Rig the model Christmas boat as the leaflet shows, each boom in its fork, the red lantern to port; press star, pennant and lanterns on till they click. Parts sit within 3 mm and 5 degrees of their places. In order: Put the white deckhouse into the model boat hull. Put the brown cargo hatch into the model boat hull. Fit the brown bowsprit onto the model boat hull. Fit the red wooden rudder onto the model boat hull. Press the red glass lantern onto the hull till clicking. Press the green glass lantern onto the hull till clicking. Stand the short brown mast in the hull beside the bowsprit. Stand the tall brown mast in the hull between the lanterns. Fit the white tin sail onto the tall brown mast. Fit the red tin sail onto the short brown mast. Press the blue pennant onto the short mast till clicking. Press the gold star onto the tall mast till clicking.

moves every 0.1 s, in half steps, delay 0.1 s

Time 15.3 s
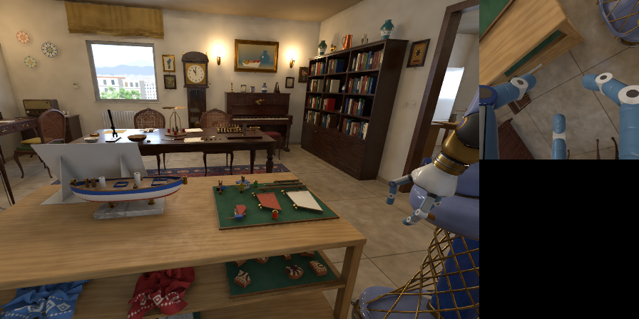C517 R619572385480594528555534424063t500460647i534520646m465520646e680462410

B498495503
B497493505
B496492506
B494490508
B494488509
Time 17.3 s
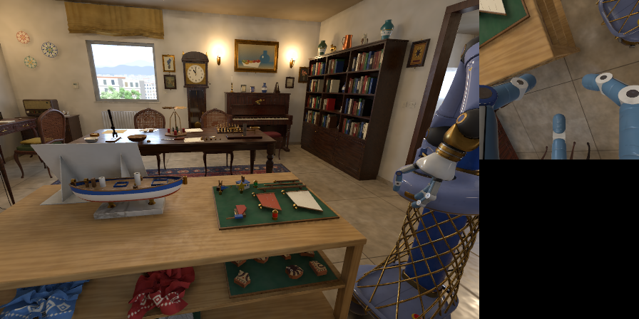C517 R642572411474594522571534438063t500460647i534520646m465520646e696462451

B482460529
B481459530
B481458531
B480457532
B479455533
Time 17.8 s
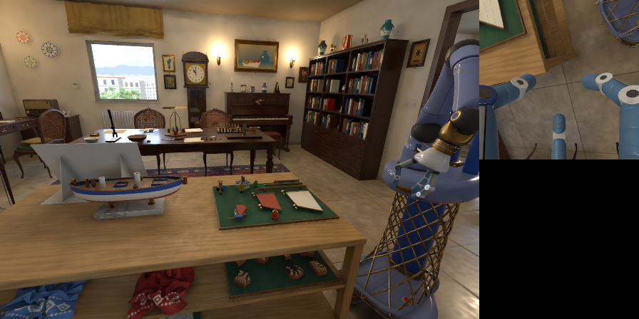C517 R651571427472594519577534447063t500460647i534520646m465520646e701462472

B479454533
B479453534
B478452535
B478451535
B478450536
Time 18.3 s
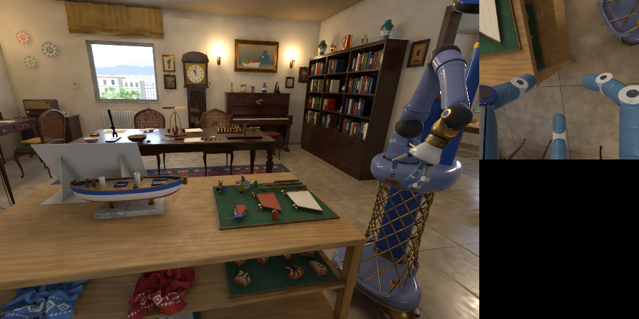C517 R659572445469594516584534457063t500460647i534520646m465520646e703462497

B478450537
B477449537
B476448537
B476448538
B477447539
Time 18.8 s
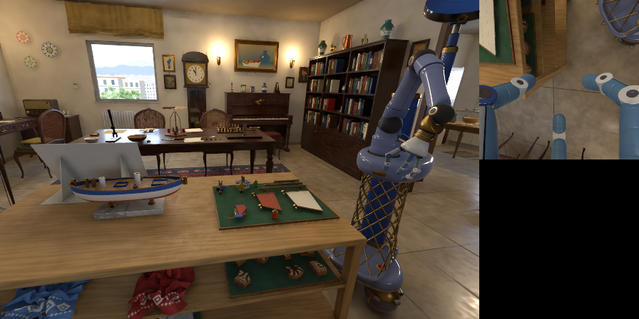C517 R665572466467594511589534469063t500460647i534520646m465520646e701462524

B477447538
B476446538
B476446539
B476446539
B476446539
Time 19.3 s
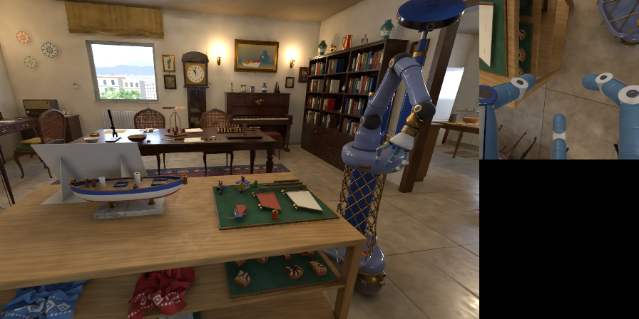C517 R669571488466594506592534482063t500460647i534520646m465520646e695462551

B476447539
B476447539
B476446539
B476446539
B476447539
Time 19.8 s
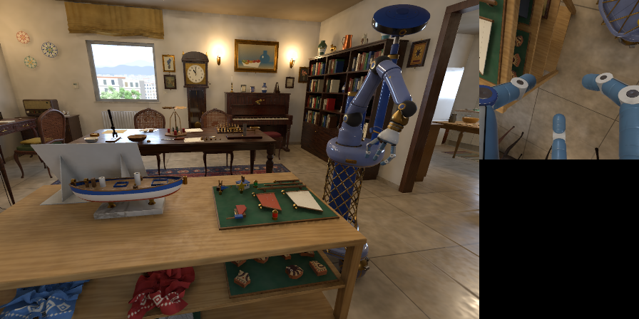C517 R669572511466594501594534496063t500460647i534520646m465520646e686462577

B476447539
B476447538
B477448537
B477449537
B477450537
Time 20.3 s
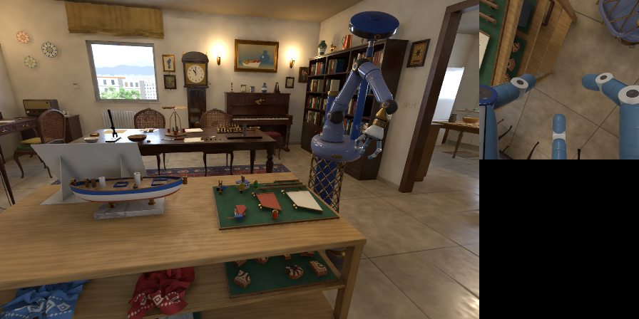C517 R666571532466594497594534508063t500460647i534520646m465520646e676462596

B478450536
B478451536
B478452535
B478452535
B478453534
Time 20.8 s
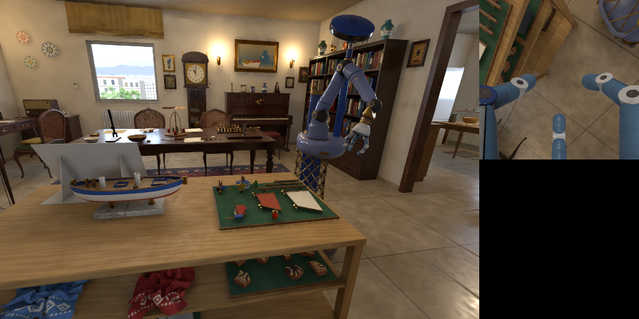C517 R659573549467594493591534523063t500460647i534520646m465520646e658461623

B478455533
B480456532
B482457531
B482459530
B482460529
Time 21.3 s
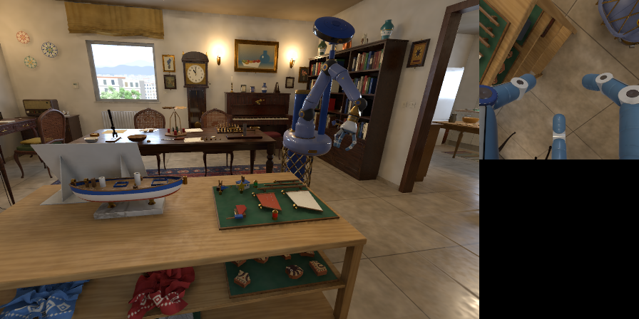C517 R652571571468594488588534533063t500460647i534520646m465520646e642460642

B483461528
B483463527
B483464526
B484466525
B485467524
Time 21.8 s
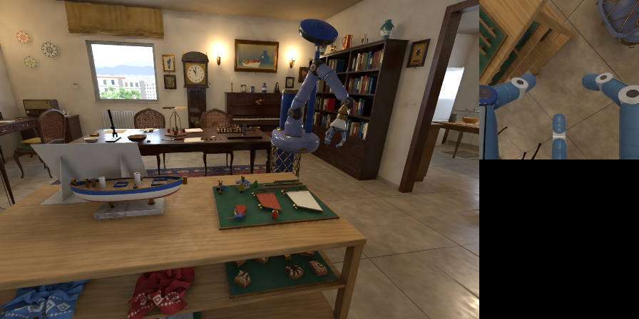C517 R645571583469594485584534541063t500460647i534520646m465520646e629460652

B486469523
B486470522
B487472520
B488474519
B489476518
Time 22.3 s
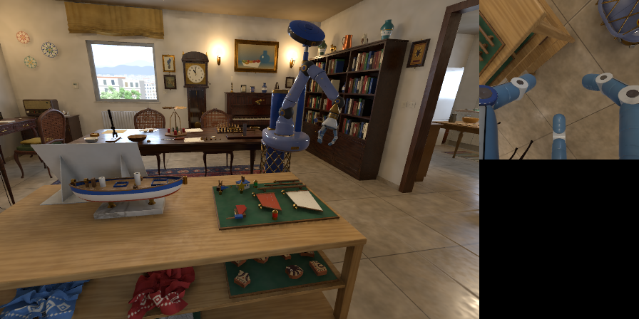C517 R636571595471594482580534549063t500460647i534520646m465520646e614460662

B489478517
B490479515
B491481513
B492483512
B493485511
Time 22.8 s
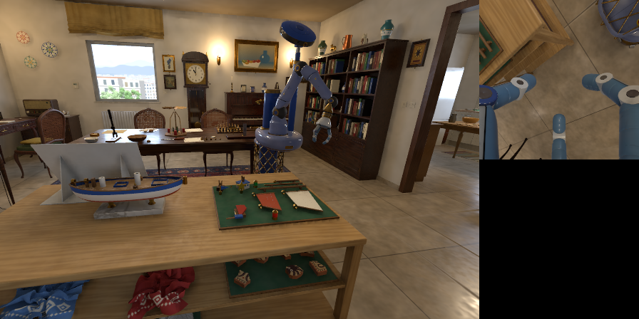C517 R630571602472594480577534553063t500460647i534520646m465520646e605460668

B494487510
B494489508
B495491507
B497493506
B498495504
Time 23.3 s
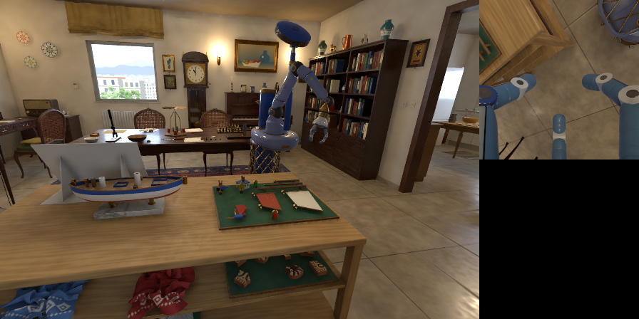C517 R627571606473594479575534556063t500460647i534520646m465520646e600460670

B498497502
hold
hold
hold
hold
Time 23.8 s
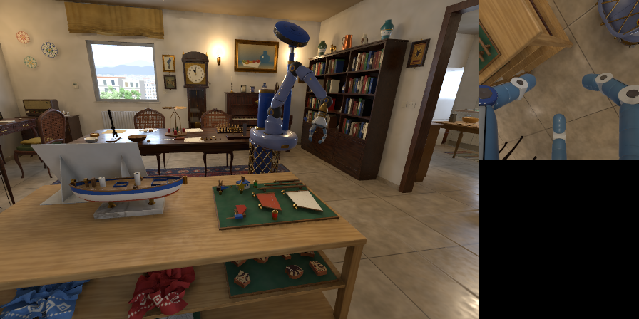C517 R627571606473594479575534556063t500460647i534520646m465520646e599460671

hold
R498502504 B501498500
B503493500
B506487500
B509479500
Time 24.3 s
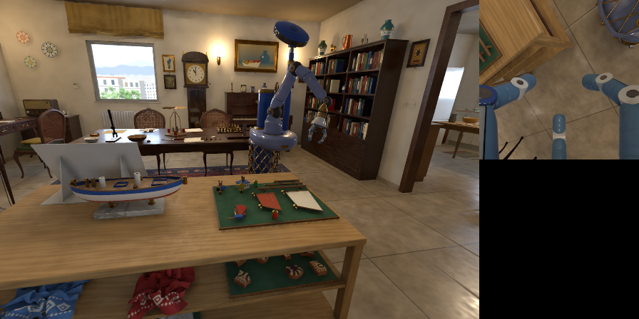C517 R624572605473594479575534556063t500460647i534520646m465520646e596460669

B513472499
B516465499
B518459500
B520454500
B523449499
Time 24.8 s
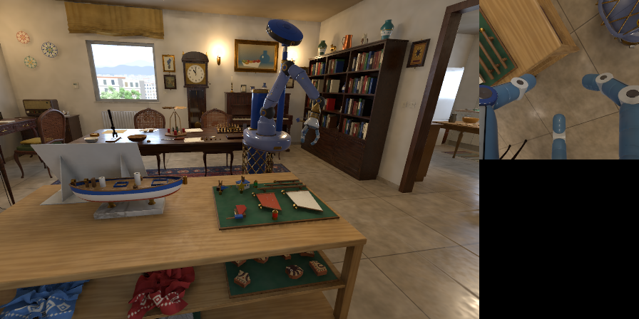C517 R609572594473594479575534556063t500460647i534520646m465520646e583460660

B525444499
B527440499
B528438499
B529436499
B530435499
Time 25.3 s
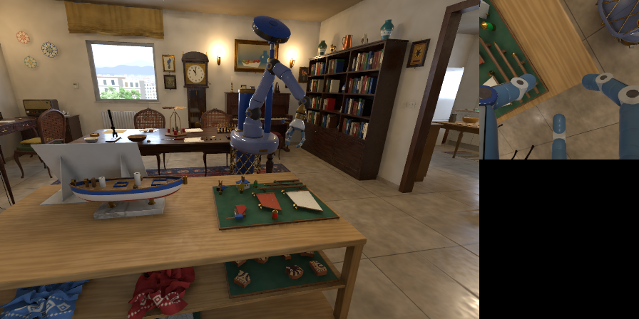C517 R577572571473594480575534556063t500460647i534520646m465520646e550460636

B529435499
B529435499
B528437499
B527439499
B526442499
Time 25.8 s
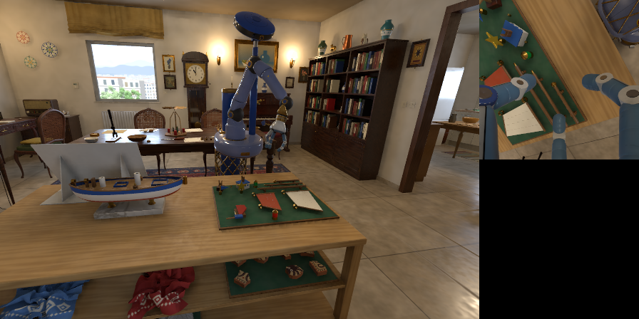C517 R548572551473594480576534556063t500460647i534520646m465520646e524460618

B525446500
B522451500
B519457499
R501500504 B517462499
B514469500
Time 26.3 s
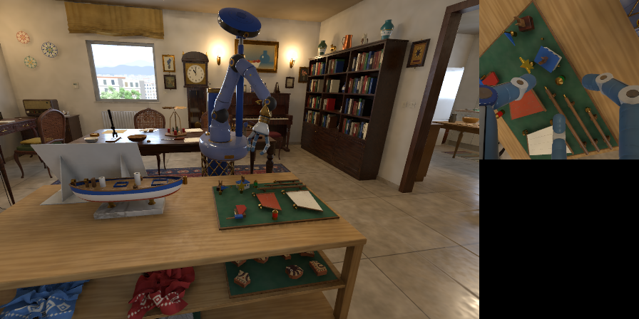C517 R523571533473594480576534556063t500460647i534520646m465520646e496460598

B511475500
B508483499
B505490500
hold
hold
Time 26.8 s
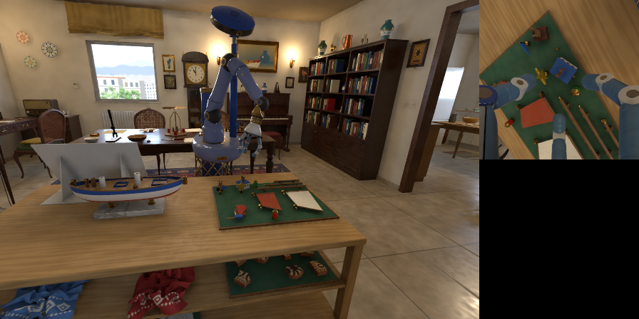C517 R515572527473594480576534556063t500460647i534520646m465520646e488460592

hold
hold
R499520498
R501538492
R503554487
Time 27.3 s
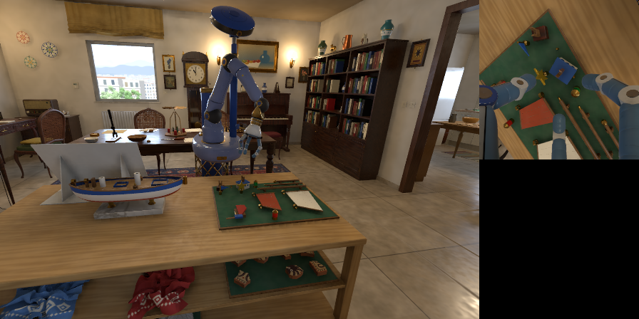C517 R515574527472594480576534556063t500460647i534520646m465520646e489461591

R501562486
R498562488
R496554493
R495542497
R494530499
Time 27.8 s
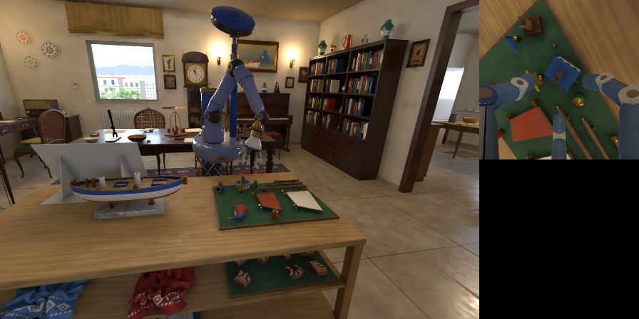C517 R515590523472594480576534556063t500460647i534520646m465520646e498469582

R496516501
hold
hold
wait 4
R499500506
hold
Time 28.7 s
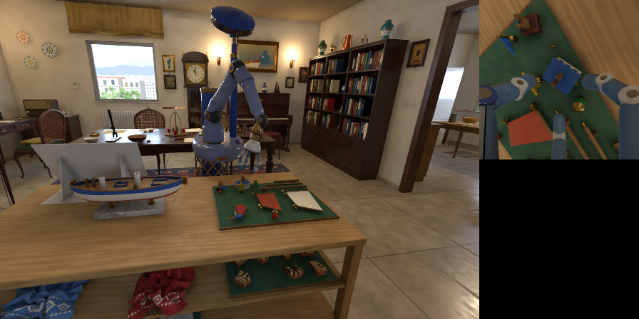C517 R515592522473594480576534556063t500460647i534520646m465520646e499470582

R499502506
R498502504
hold
R498502501
R492518496
R487538490500498500500
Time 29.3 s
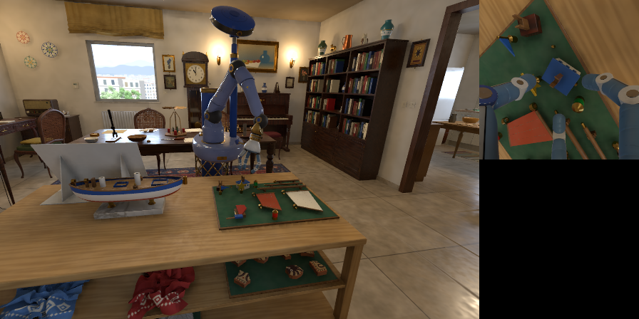C517 R515593522473594480576534556063t500460647i534520646m465520646e500470581

R483548486
R483550486
R481550487499500498500
R483548488
R486540493
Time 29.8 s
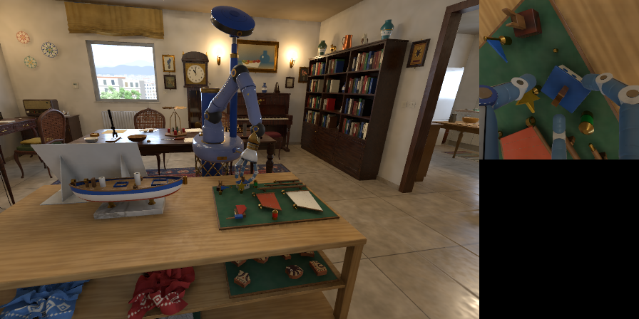C517 R510606518473594480576534556063t500460647i534520646m465520646e504478573

R492530496
R494518499
hold
hold
hold
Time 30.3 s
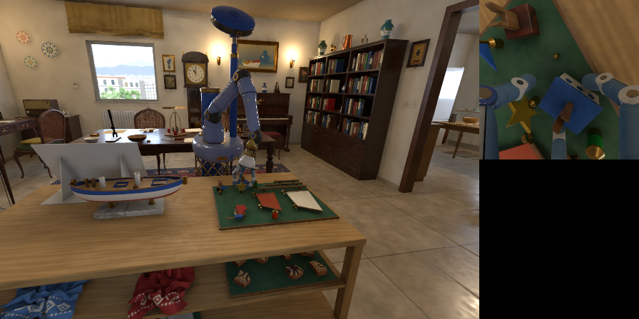C517 R509611517473594480576534556063t500460647i534520646m465520646e506481571

Rt500499500i494496501m506496501
hold
Rt500499500i493496500m507496500
Rt500499500i494497500m507497500
Ri495497499m506497499
Ri491496498m509496498
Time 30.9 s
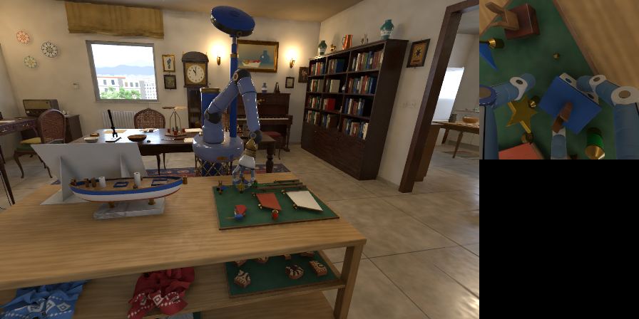C517 R509611517473594480576534556054t500459647i529515647m472516648e506481571

Ri490496497m510495497
Ri488497497m512496497
Ri487499497m513498497
Ri486500496m514500496
Ri485501496m515501496
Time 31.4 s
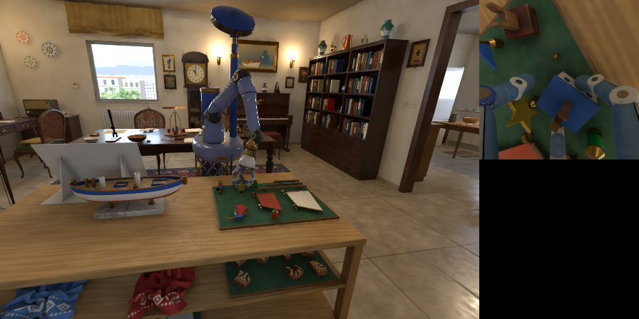C517 R509611517473594480576534556052t500459647i528514647m473514647e506481571

hold
R500496503
R498474504
R494448502500502500500
R478428492499506498500
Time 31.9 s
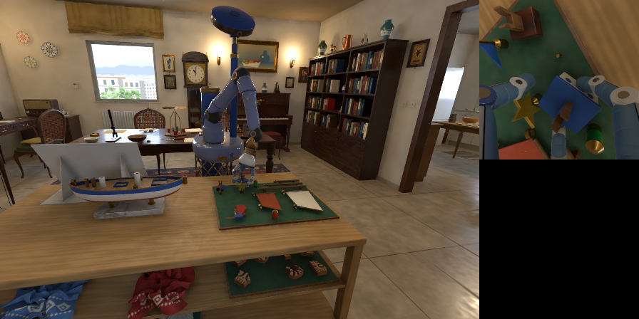C517 R508605516473594480576534556053t500459647i527516647m473515647e503477573

R455420480499510498500
R436420469499512498500
R427426464497514497500
R423430462496516498500e457490486
R421432461495516497500e463496486
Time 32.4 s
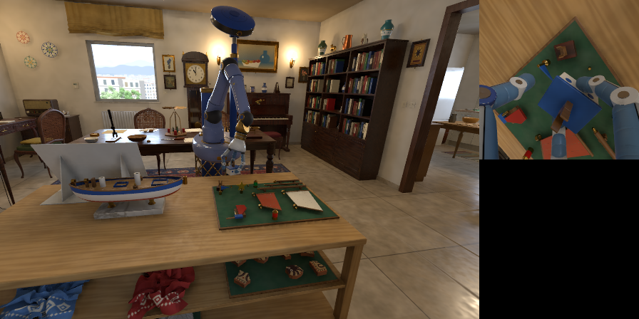C517 R492585508474595481583532546053t500459647i527516647m473515647e486466578

R421432461493516498500
R421432461493514498500
R421434461493514498500
R417440459494514499500
R412454456497514503500
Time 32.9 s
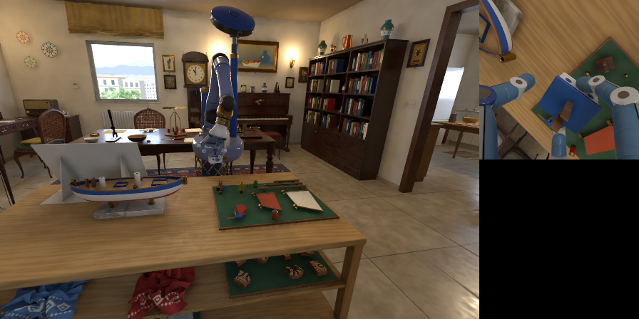C517 R473568497474594479589532534053t500459647i527516647m473515647e476461581

R407472452500514503500
R405494451503514503500
R403510450507512505500
R403522450507510505500
R405528451505510503500
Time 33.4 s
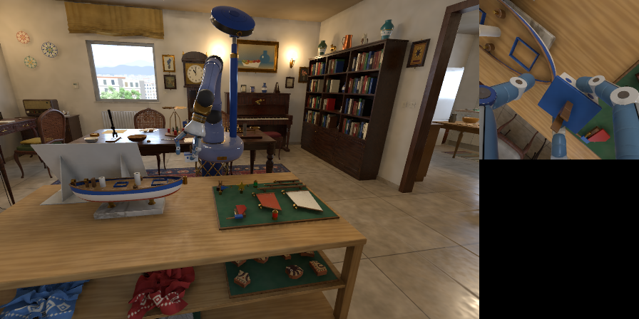C517 R445565481469594487591533523053t500459647i527516647m473515647e468468568

R407532452505508503500
R408534454504506502500
R419536461501506502500
R432536468500504503500
R456538481
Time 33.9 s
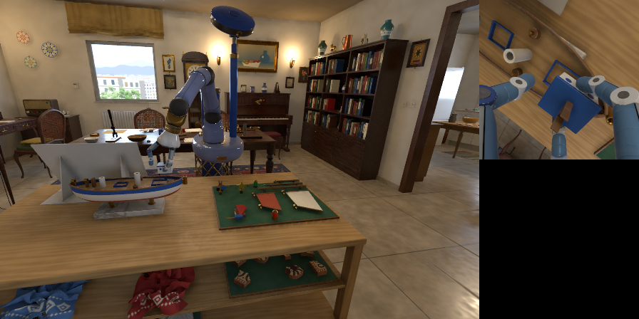C517 R422574469467594494592533519053t500459647i527516647m473515647e458482552

R478536492498500501500
R494522499
hold
hold
hold
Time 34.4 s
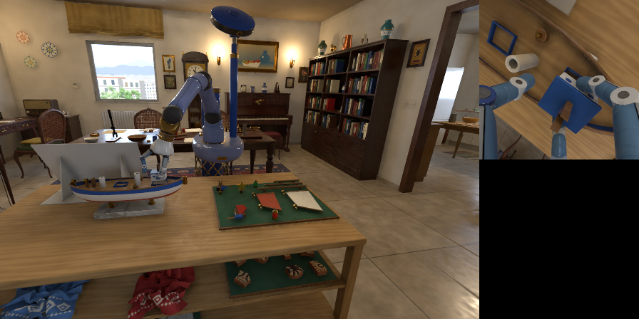C517 R419579467467594493592534519053t500459647i527516647m473515647e456485550

hold
R499504506
R499508506
R501510504500498500500
R501510504
R501512504
